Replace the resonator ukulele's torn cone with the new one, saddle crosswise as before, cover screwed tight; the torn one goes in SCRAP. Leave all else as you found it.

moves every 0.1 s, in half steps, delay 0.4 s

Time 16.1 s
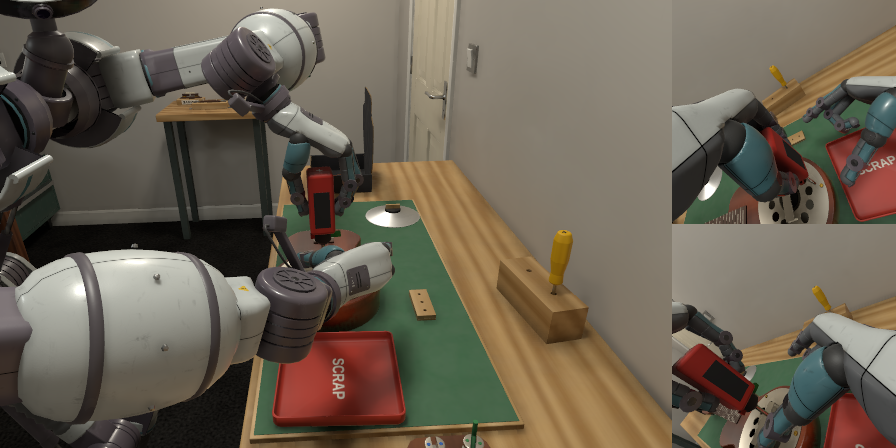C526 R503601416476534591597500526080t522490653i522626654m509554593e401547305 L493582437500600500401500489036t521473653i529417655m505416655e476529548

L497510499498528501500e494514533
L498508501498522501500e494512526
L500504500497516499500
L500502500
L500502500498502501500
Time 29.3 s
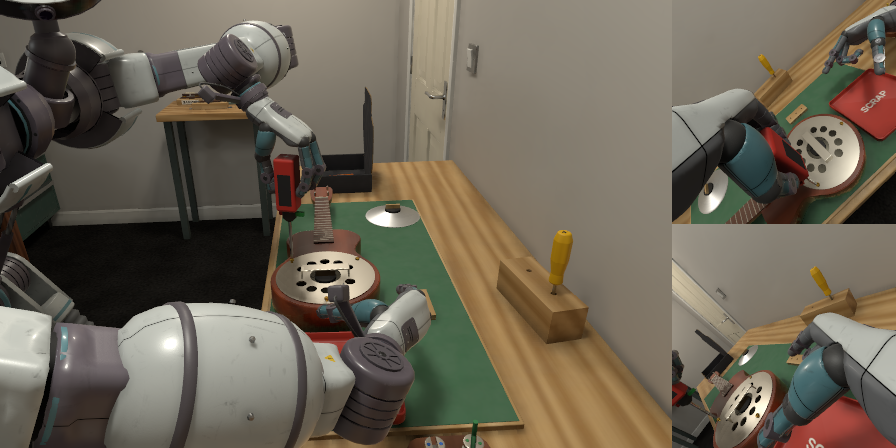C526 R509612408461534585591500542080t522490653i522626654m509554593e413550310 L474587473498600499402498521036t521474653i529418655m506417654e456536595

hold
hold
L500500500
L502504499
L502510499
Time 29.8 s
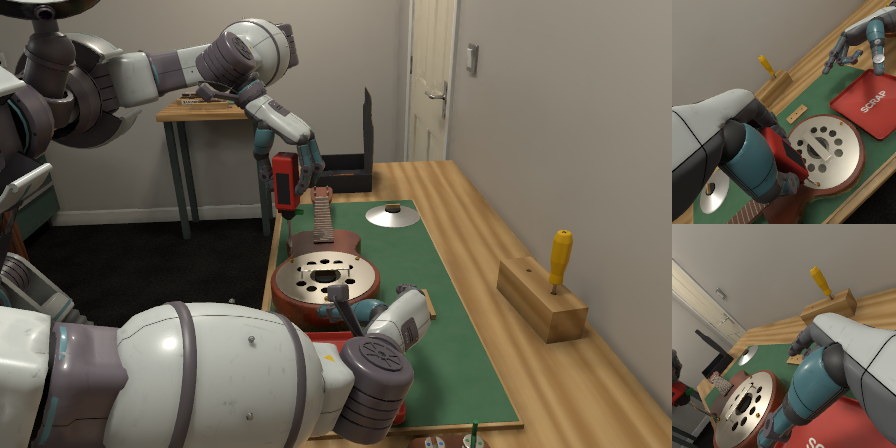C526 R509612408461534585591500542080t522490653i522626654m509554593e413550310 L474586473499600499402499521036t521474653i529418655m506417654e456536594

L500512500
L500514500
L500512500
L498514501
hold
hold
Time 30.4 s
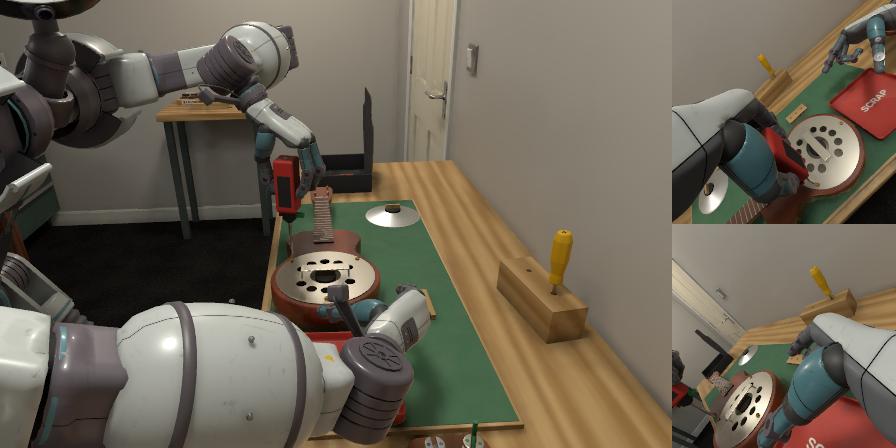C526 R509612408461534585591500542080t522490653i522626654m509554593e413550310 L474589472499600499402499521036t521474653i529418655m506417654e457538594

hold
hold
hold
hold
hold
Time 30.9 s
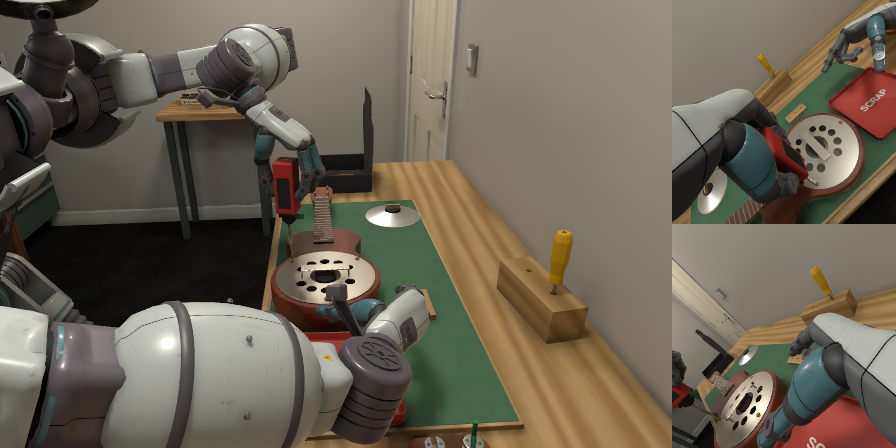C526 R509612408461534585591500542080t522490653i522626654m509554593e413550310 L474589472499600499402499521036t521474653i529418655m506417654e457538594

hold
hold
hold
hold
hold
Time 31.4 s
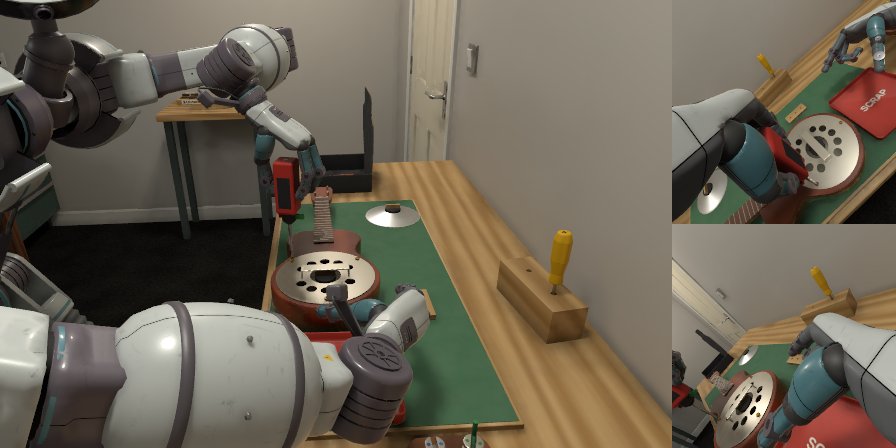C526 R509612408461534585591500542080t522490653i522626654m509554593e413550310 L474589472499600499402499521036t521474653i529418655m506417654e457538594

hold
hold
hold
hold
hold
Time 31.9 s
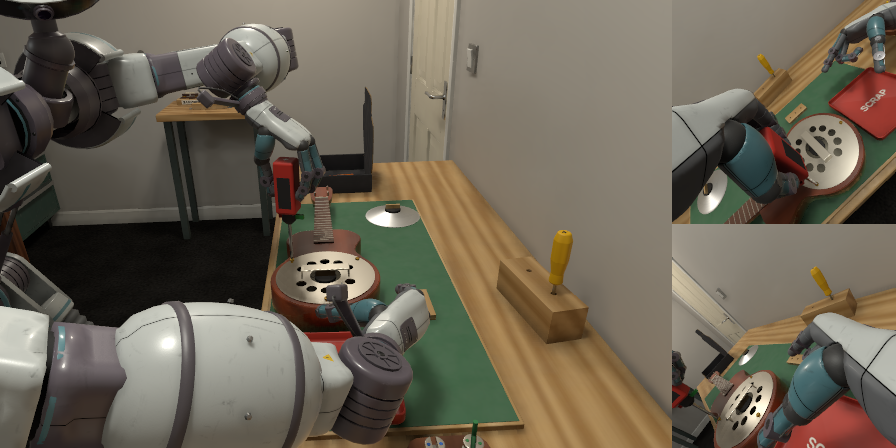C526 R509612408461534585591500542080t522490653i522626654m509554593e413550310 L474589472499600499402499521036t521474653i529418655m506417654e457538594

hold
hold
Lt502474494
hold
hold
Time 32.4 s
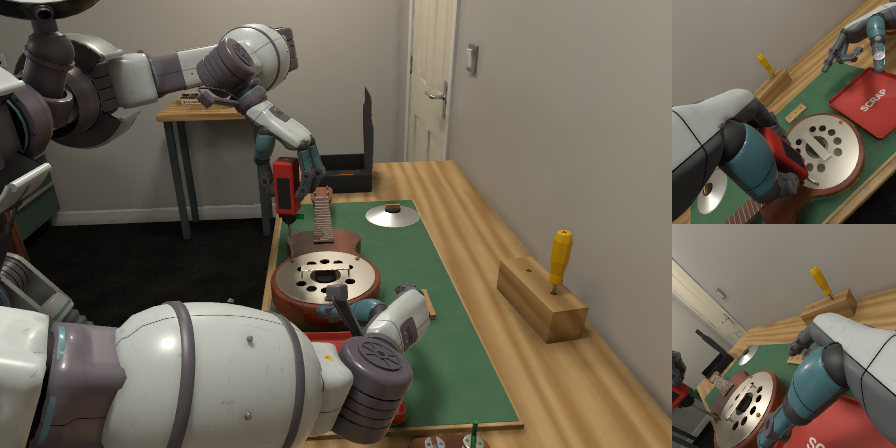C526 R509612408461534585591500542080t522490653i522626654m509554593e413550310 L474589472499600499402499521036t521474653i529418655m506417654e457538594

hold
L503498501
L503486501
L502482499
L499482498
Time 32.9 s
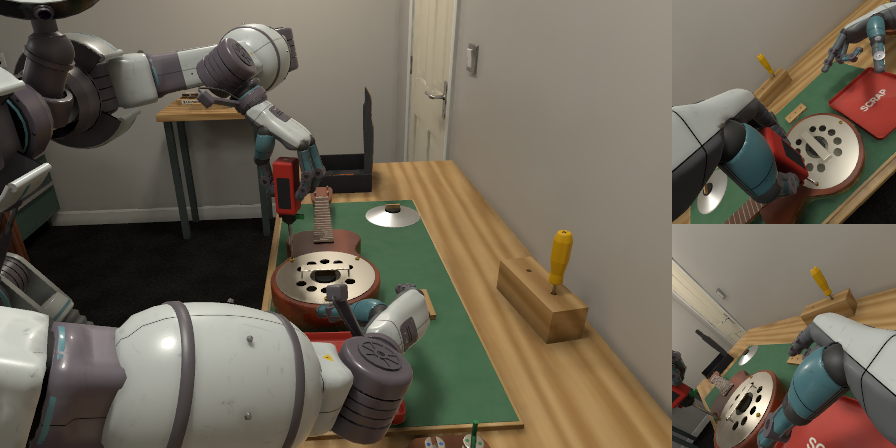C526 R509612408461534585591500542080t522490653i522626654m509554593e413550310 L474589472499600499402499521036t521474653i529418654m506417654e457538594

L497492499
hold
L500502500
hold
hold
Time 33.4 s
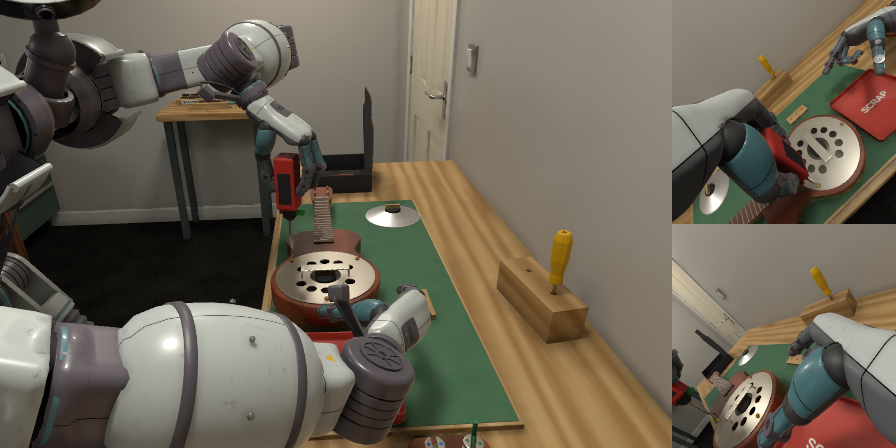C526 R509612408461534585591500542080t522490653i522626654m509554593e413550310 L475586472499600499402499521036t521474653i529418655m506417654e457537594

hold
hold
hold
L500494500
L500486500
L498474501
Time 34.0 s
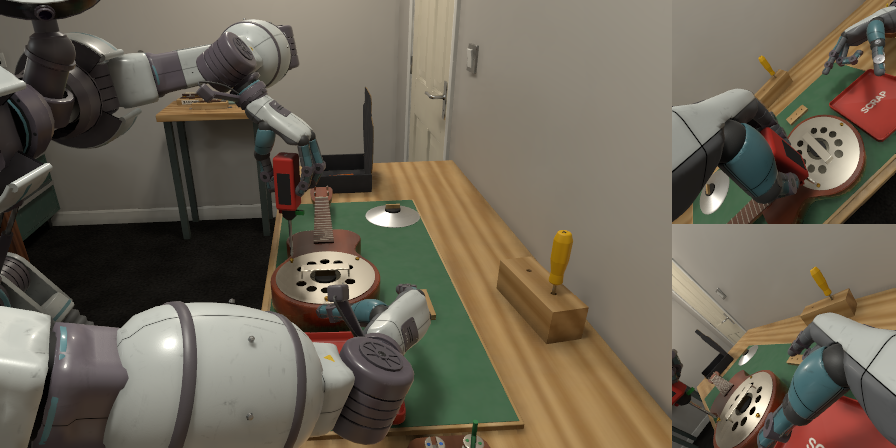C526 R509612408461534585591500542080t522490653i522626654m509554593e413550310 L474586472499600499402499521036t521474653i529418655m506417654e457537594

L505466502
L535468501e497484502
L570476502499500498500e495488503
L591490506e496500505
L600498506e502512499
L601506505501500497500e507518496
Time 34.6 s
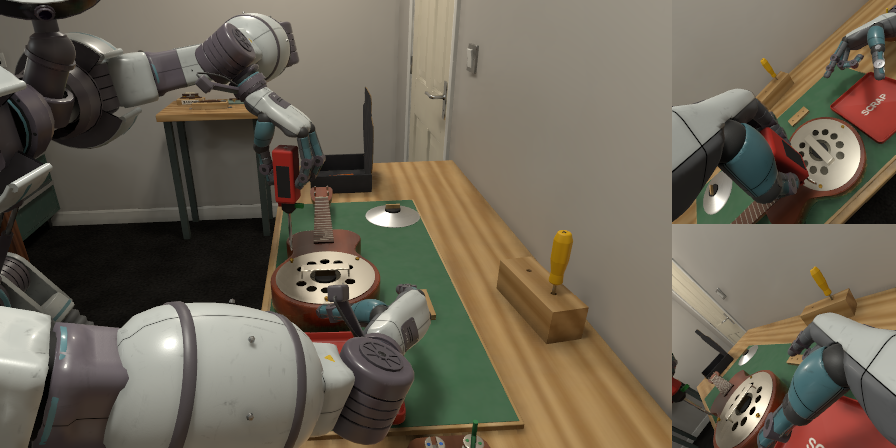C526 R509612408461534585591500542080t522490653i522626654m509554593e413550310 L476581472499600499402499521036t521474653i529418655m506417654e456534594

L594512504e508516493
L566532504e505520497
L538542502e503522498
L514530501
L502510499
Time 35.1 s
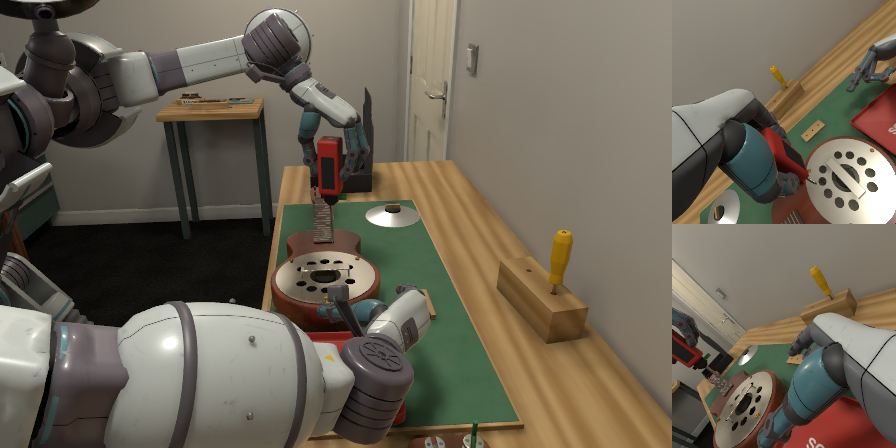C526 R509612408461534585591501542080t522490653i522626654m509554593e413551310 L501580474499600500402500521036t521474653i529418655m506417654e457536593

L497500499
hold
hold
hold
L498502501
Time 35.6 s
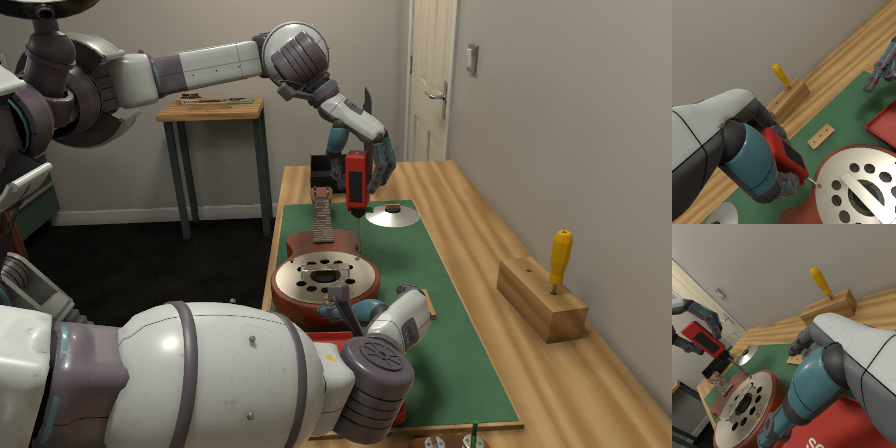C526 R509612408461534585591501542080t522490653i522626654m509554593e413550310 L509586474500600500402500521036t521474653i529418655m506417654e458539593

L496506500
L495510498
L497512499
L498512501
L500512500
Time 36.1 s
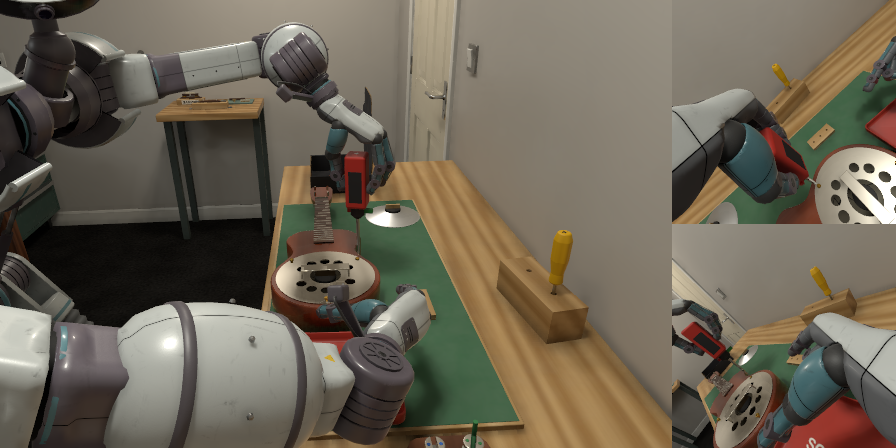C526 R509612408461534585591500542080t522490653i522626654m509554593e413550310 L508587474500600500402500521036t521474653i529418655m506417654e458540593

L500512500
L498514501
hold
L501514502
hold
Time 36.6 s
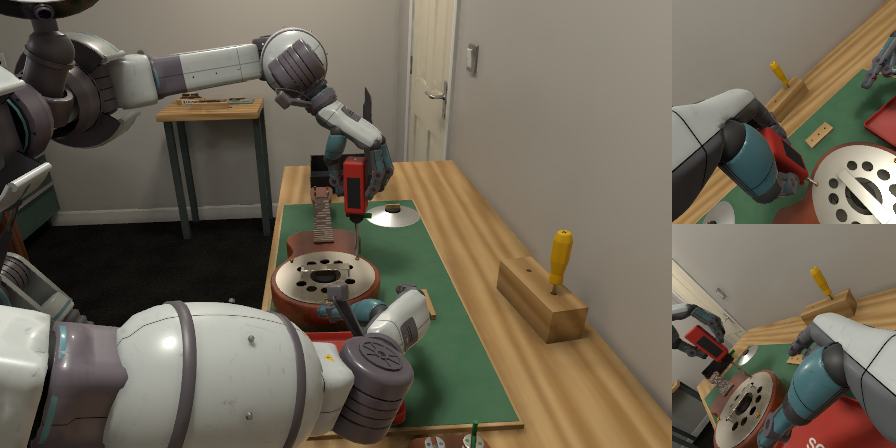C526 R509612408461534585591500542080t522490653i522626654m509554593e413550310 L508590474501600499402501521036t521474653i529418654m506417654e458542593

hold
hold
hold
hold
hold
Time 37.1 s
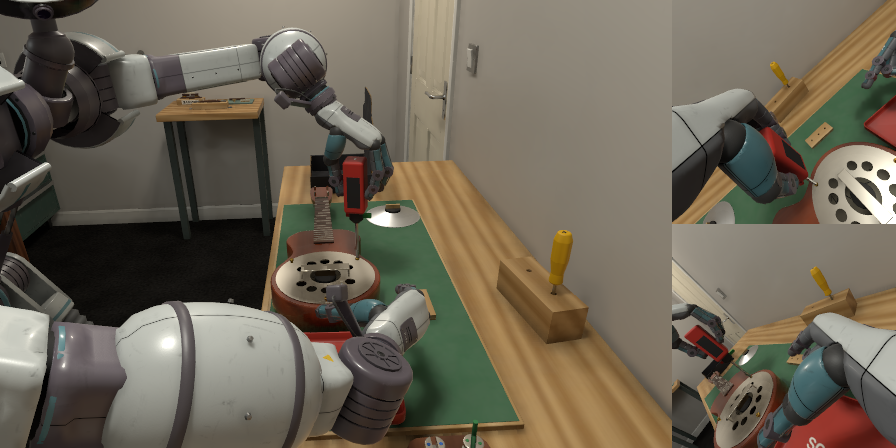C526 R509612408461534585591500542080t522490653i522626654m509554593e413550310 L508590474501600499402501521036t521474653i529418654m506417654e458542593

hold
hold
hold
hold
hold
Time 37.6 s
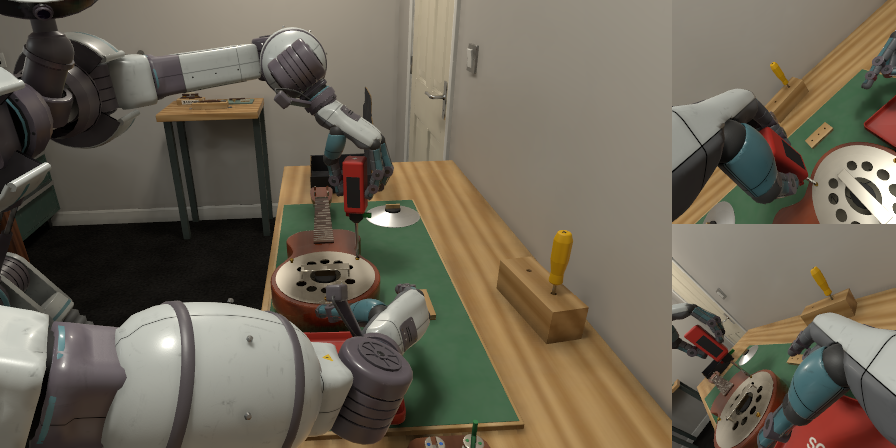C526 R509612408461534585591500542080t522490653i522626654m509554593e413550310 L508589474501600499402501521036t521474653i529418654m506417654e458542593

L501516502
hold
hold
hold
L501516502
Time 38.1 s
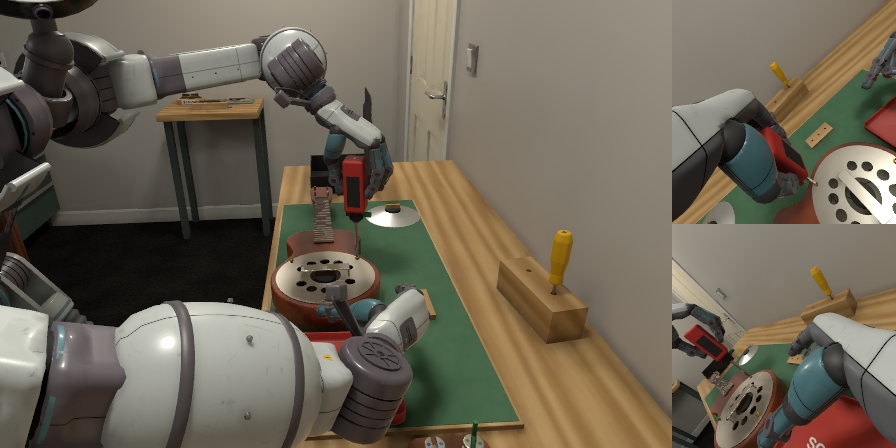C526 R509612408461534585591500542080t522490653i522626654m509554593e413550310 L508589474501600499402501521036t521474653i529418654m506417654e458542593

hold
hold
L501516502
hold
hold
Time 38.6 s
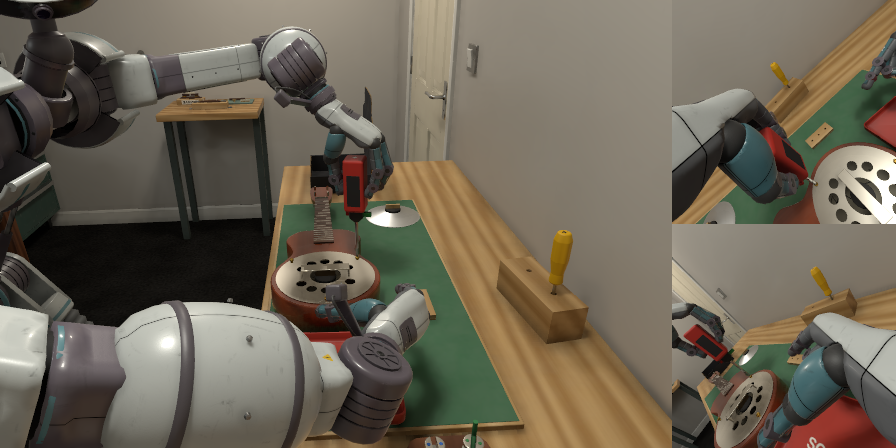C526 R509612408461534585591500542080t522490653i522626654m509554593e413550310 L508589474501600499402501521036t521474653i529418654m506417654e458541593

L500516500t503474494m501510496
hold
L501516502
hold
hold
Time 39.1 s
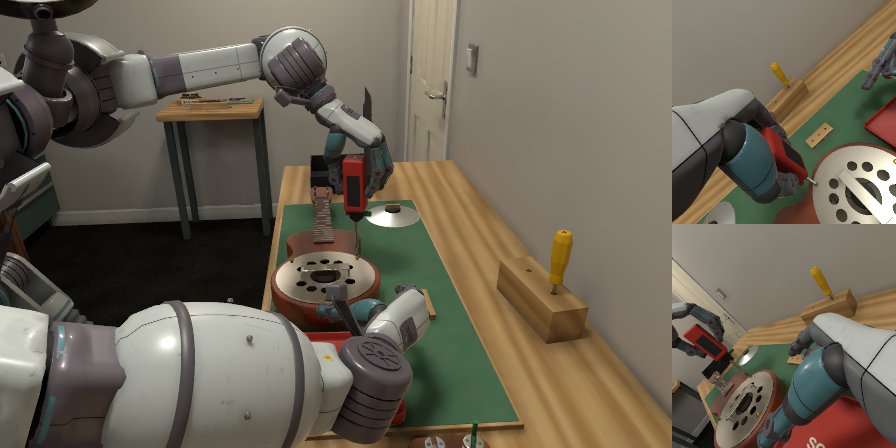C526 R509612408461534585591500542080t522490653i522626654m509554593e413550310 L508589474501600499402501521036t521474653i529418654m506417654e458541593

hold
hold
hold
hold
hold
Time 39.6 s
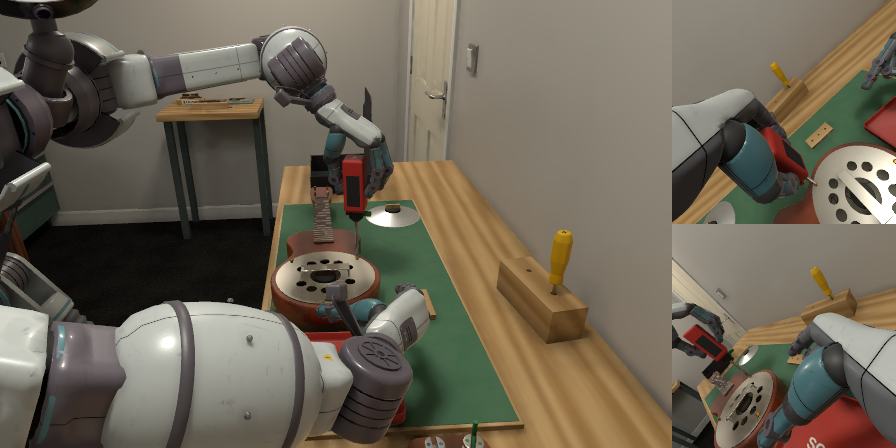C526 R509612408461534585591500542080t522490653i522626654m509554593e413550310 L508589474501600499402501521036t521474653i529418654m506417654e458541593

hold
hold
hold
hold
hold
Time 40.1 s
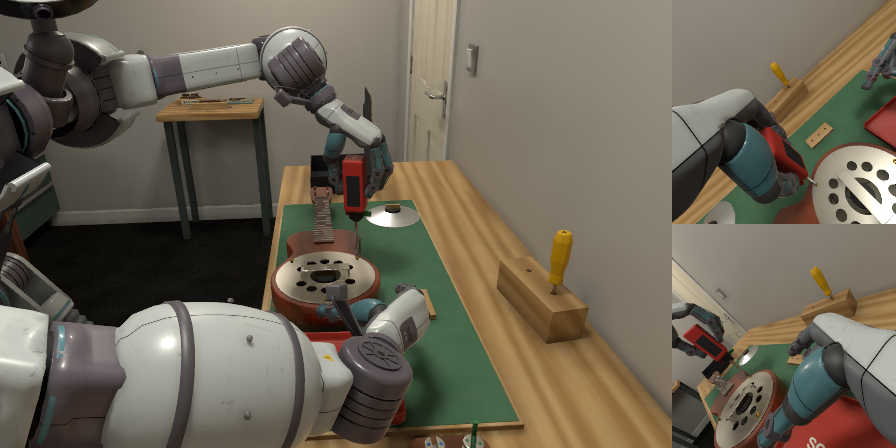C526 R509612408461534585591500542080t522490653i522626654m509554593e413550310 L508589474501600499402501521036t521474653i529418654m506417654e458541593

hold
hold
L501514502
L501502502
L503486501
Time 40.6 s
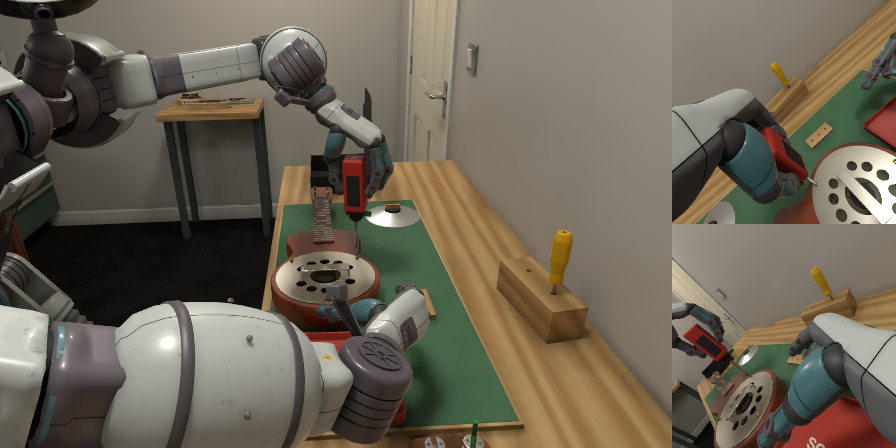C526 R509612408461534585591500542080t522490653i522626654m509554593e413550310 L508589474501600499402501521036t521474653i529418654m506417654e458541593

L502472499
R499500503500502500500 L498456501
R491496512500512500500 L493442508e492468507
R484494525500522500500 L490434524500498500500e483466519
R479492537499530498500 L478444554500494500500e465476543
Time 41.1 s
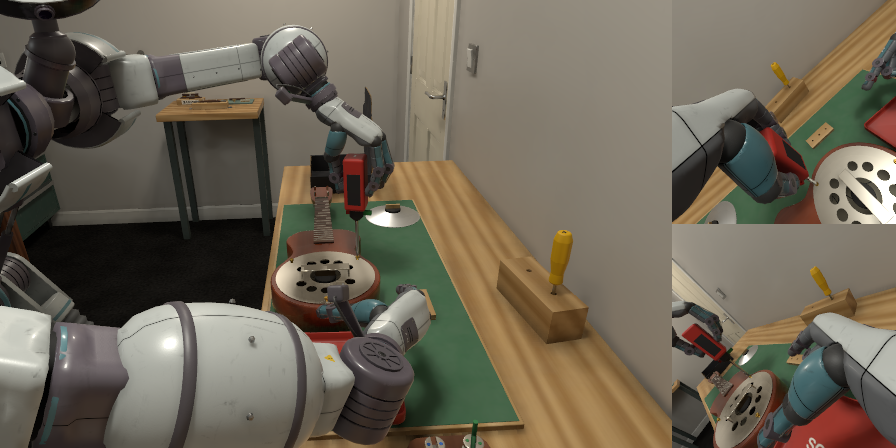C526 R509612408460534585591501542080t522490653i522626654m509554593e413550310 L508586474500600500402500521036t521474653i529418654m506417654e458540593

R478492542499534498500 L465462584500492500500e443488566
R476490548500536500500 L460476601500492500500e428496580
R477490545500536500500 L462486600500494500500
R482498533500528500500 L471494574501494502500
R489498518500518500500 L482494545
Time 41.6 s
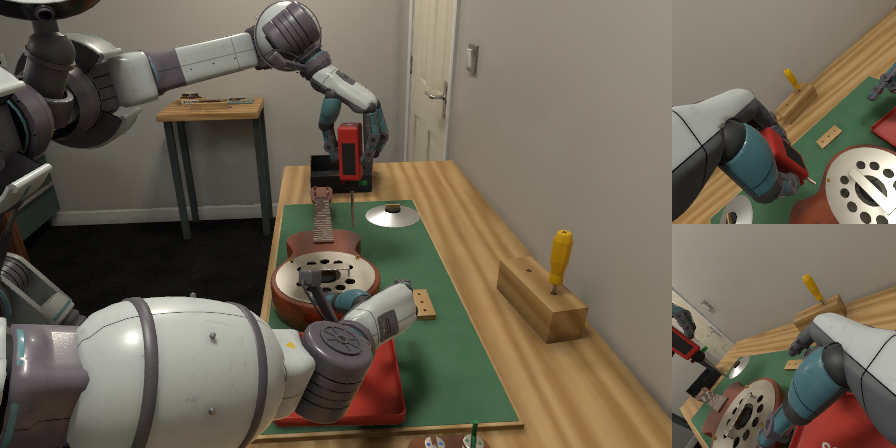C526 R507611415479535591598500522080t522490653i522626654m509554593e403551305 L503573485501600499402501518036t521474653i529418654m506417654e450534602

R494502510500512500500 L490496531501498502500e471494526
R493502513500512500500 L490498531501498502500
R491498517500512500500 L487496535
R491496517500512500500 L485494538500496500500
R489496518497514499500 L483494547
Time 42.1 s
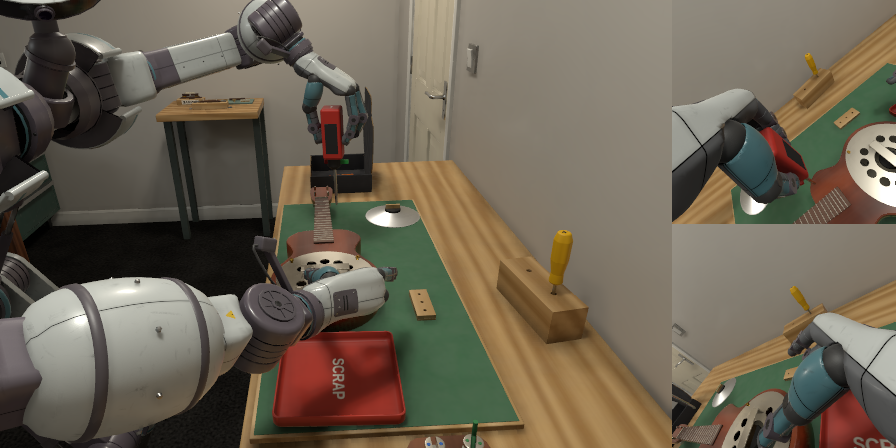C526 R504609423501535594600500499080t522490653i522626654m509554593e395556303 L496570503501600499401501514036t521474653i529418654m506417654e435535616

R488498520497516499500 L478494551501496502500
R487498521497516499500 L476494555501496502500
R489496522493512499500 L475494562500494500500e437502538
R492492523482504501500e508498502 L473492570500494500500e424502541
R493494525473496501500e527476503 L471490578500494500500
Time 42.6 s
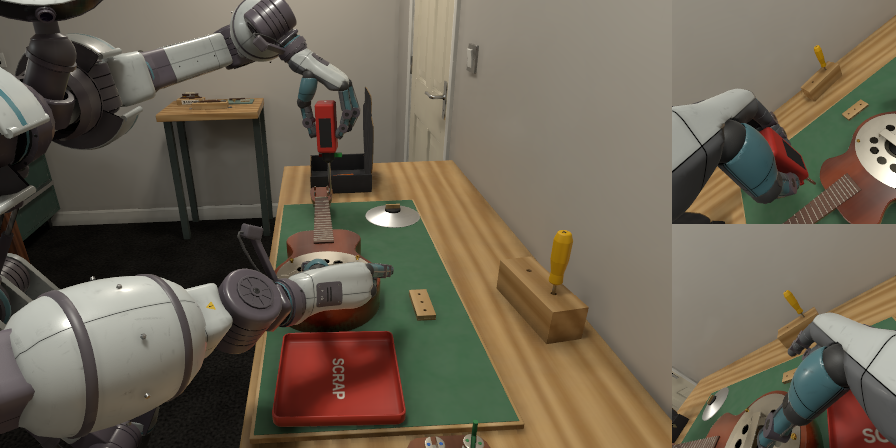C526 R501609429514537592599500485080t522490653i522626654m509554593e391566303 L491569516500600499401500510036t521474653i529418654m506417654e424536624

R488500527469494502500e541466507 L465494589501494502500
R490492531464492502500e546466508 L463490597501492502500
R487490530461492504500e549472514 L461486602500492500500t502473494m500509497
R484498529461494504500e550482515 L459490602501492502500
R487498530463494503500e558482522 L460490601501492502500
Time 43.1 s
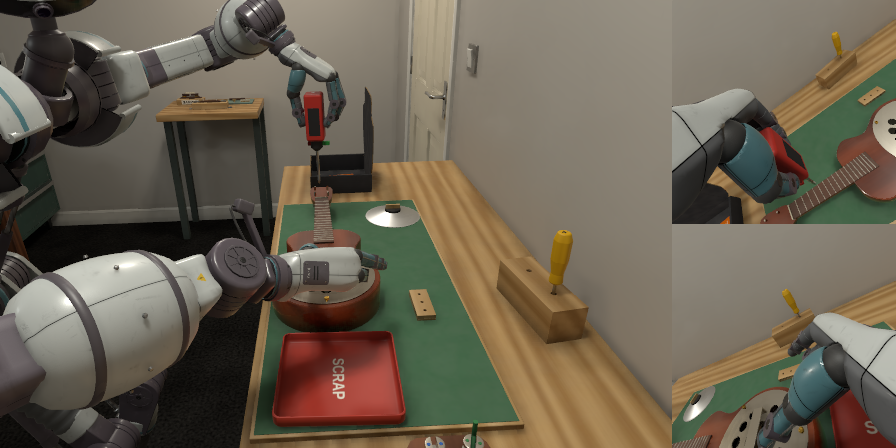C526 R499609434515552584599498483080t522490653i522626654m509554593e395564304 L484568535500600499400500505036t521474653i529418654m506417654e402539635

R489500529465492504500 L462488600500492500500
R491502528465494504500 L461490602500492500500
R492502530463494503500 L460490603501492502500
R493504532463494503500 L460490601503492501500e403522500
R493508532463494503500 L460488601502492499500e407526495
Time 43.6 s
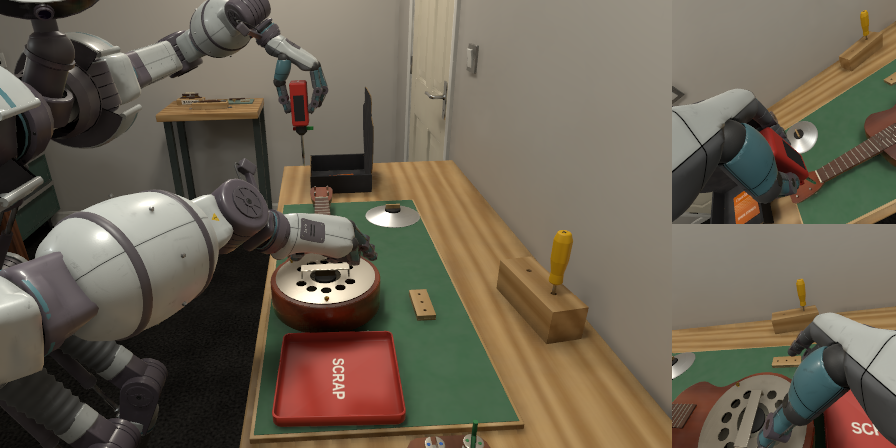C526 R496609441509578562600496491080t522490653i522626654m509554593e409559309 L473565563500600499400500497036t521474653i529418655m506417654e370544643

R493514536463494503500 L460488601500492500500e412524490
R494516542464492502500 L462488600501492502500e421522490
R496524546465494504500 L467492588501494502500
R496526546464494505500e594482585 L473494570500494500500
R498526540467494503500e581482583 L485494543
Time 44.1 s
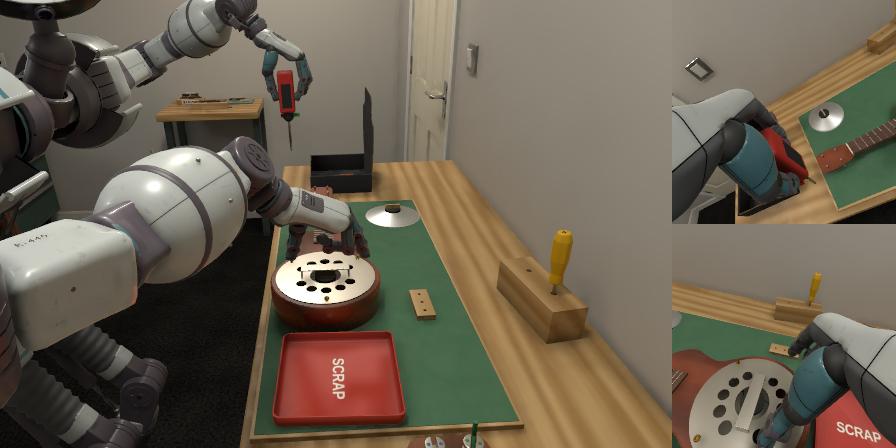C526 R493612448504595532600497498080t522490653i522626654m509554593e430555320 L462563591501600499401501490036t521474653i529418655m506417654e343550642

R500522532475496500500e561488567
R499514519487498501500
R500504504
hold
R499498498500500500500
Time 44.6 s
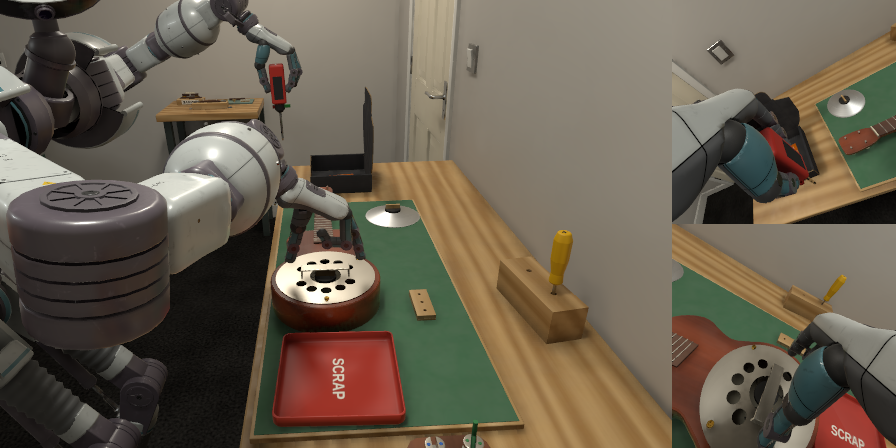C526 R492619458500600503600500504080t522490653i522626654m509554593e452552341 L456562607500600499401500486036t521474653i529418655m506417654e331553639

hold
hold
R501502502
R501502502
hold
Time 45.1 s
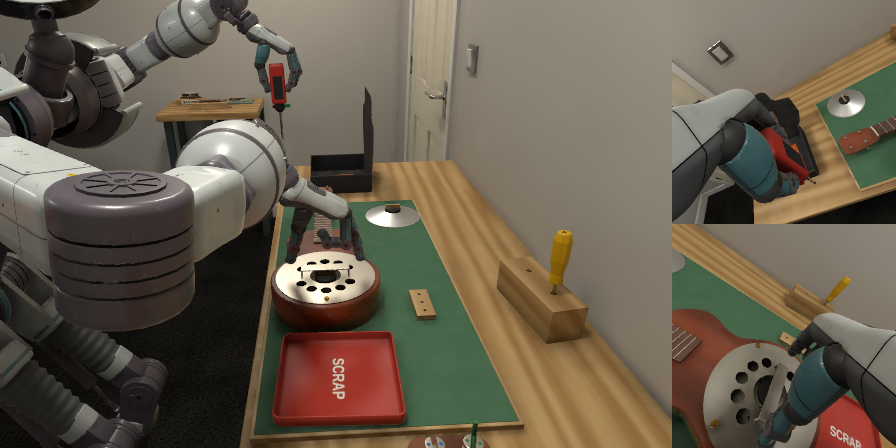C526 R492619459500600500600500504080t522490653i522626654m509554593e453551342 L456562606500600500401500486036t521474653i529418655m506417654e332553640

hold
R496512498499498498500t500502500i500495501
R493524495t500505500i500492501
R495528496t500508500i500489500
R499524498t500509500i500490500
R500518500t499510500i499496500
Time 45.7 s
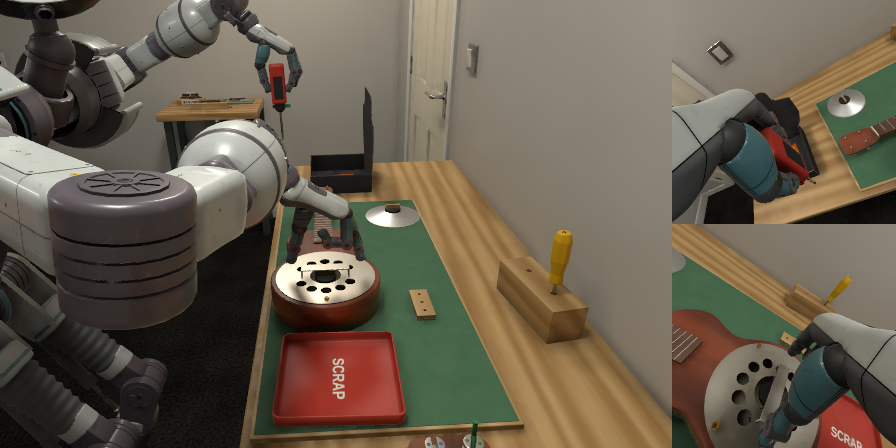C526 R492619459500600500600500504080t522490653i522626654m509554593e454552343 L456562606500600500401500486036t521474653i529418655m506417654e332553640

Rt499505500i499500500
R500502500498500501500t500504501i500494501
Rt501512501i502483501m500500497
Rt501522501i502474500m500499496
Rt501527500i502471499m500499496
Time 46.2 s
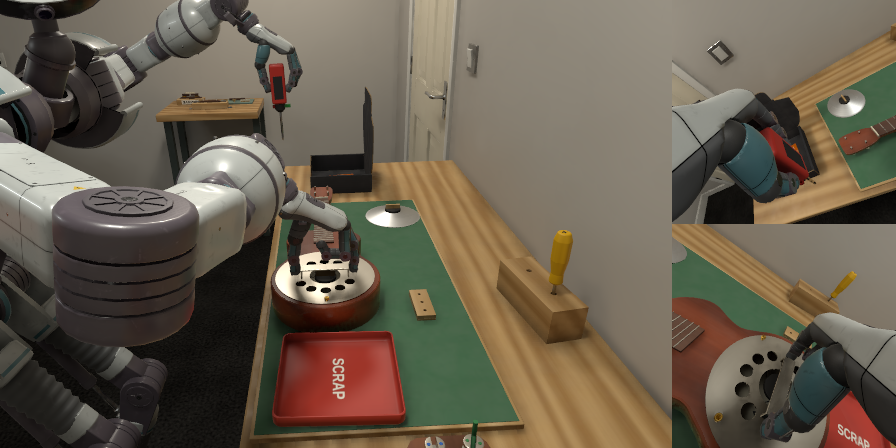C526 R491626458500600500600500505063t521501653i521614654m509554593e453556342 L456562606500600500401500486036t521474653i529418655m506417654e332553640

Rm500500496
Ri502473499m500500496
Rt501525500i502474499m500500496
R499498498i502475499m500500496
R499494498
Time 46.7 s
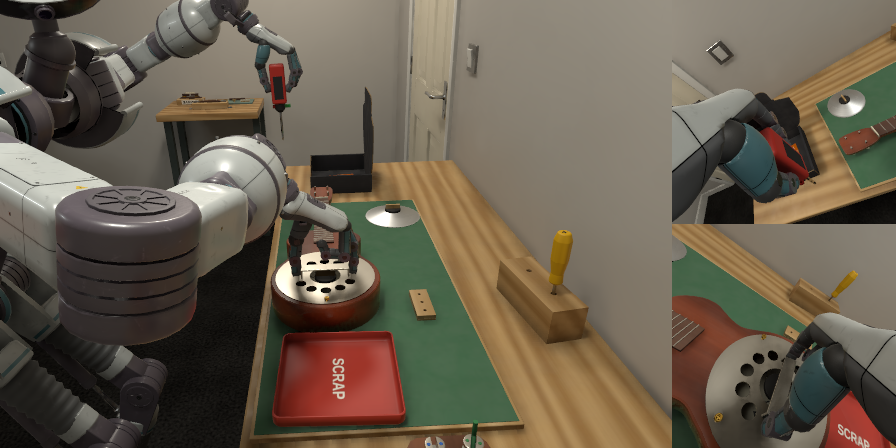C526 R491626458500600499600500505061t522502654i521612655m509553589e454555343 L456562606500600500401500486036t521474653i529418655m506417654e332553640

R500488500t500524500i502476500m500500496
R498484501t500523500i502477500m500500496
R498488501m500501497
hold
R502496499m500502499
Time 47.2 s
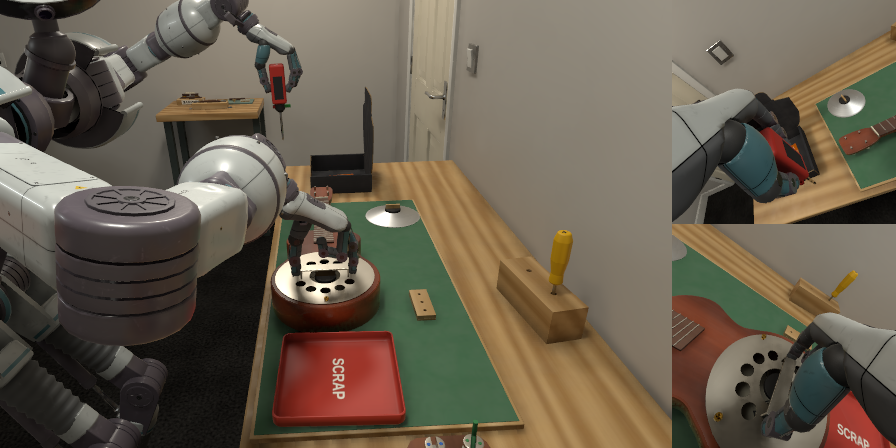C526 R491625458500600499600500505061t522502654i521611655m509554583e453555343 L456562606500600500401500486036t521474653i529418655m506417654e332553640

hold
hold
hold
hold
hold
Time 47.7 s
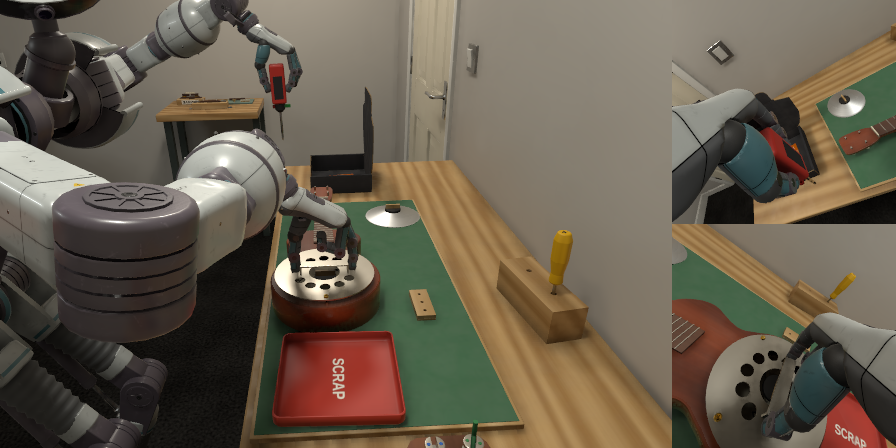C526 R491623458500600499600500505062t522502653i521612655m509555579e453554343 L456562606500600500401500486036t521474653i529418655m506417654e332553640

R497496499
Re500494500
hold
hold
hold
R507472505
